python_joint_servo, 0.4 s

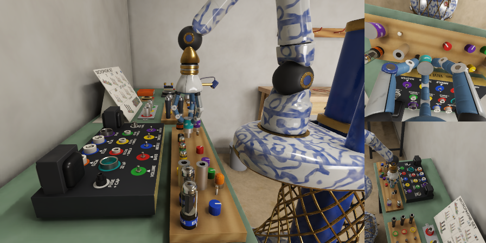R joints -15 8 -22 131 5 42 -80, 381 -34 124, 0 0 -100, 34 94 0, 31, tips 0 -24 147, 21 12 147, -21 12 147. Torso joints 555. Base. Camera 435 577 318, -5 -95 -32, -100 5 1
arm.servo_j([-0.260, 0.148, -0.388, 2.279, 0.082, 0.732, -1.405])
arm.gripper.move(0.031)
arm.move_thumb(0.000, -0.024, 0.147)
arm.move_index(0.021, 0.012, 0.147)
arm.move_middle(-0.021, 0.012, 0.147)
torso.move(0.555)
base.move(0.000, 0.000, 0.000)

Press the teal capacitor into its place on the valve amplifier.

arm.servo_j([-0.356, 0.315, -0.302, 1.945, 0.114, 0.907, -1.222])
arm.gripper.move(0.017)
arm.move_thumb(0.000, -0.022, 0.146)
arm.move_index(0.017, 0.009, 0.145)
arm.move_middle(-0.017, 0.010, 0.145)
